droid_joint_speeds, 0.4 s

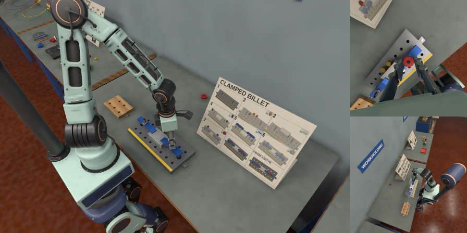R joints -49 26 -77 143 43 39 151, 297 -100 105, 0 0 -100, -55 -83 0, 32. Torso joints 407. Base. Camera -43 -572 869, 43 54 -73, 73 -68 -7

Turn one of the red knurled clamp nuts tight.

[-0.01, 0.09, -0.04, -0.01, 0.11, 0.08, 0.29, 1.00, 0.000, 0.000, 0.000, 0.000]
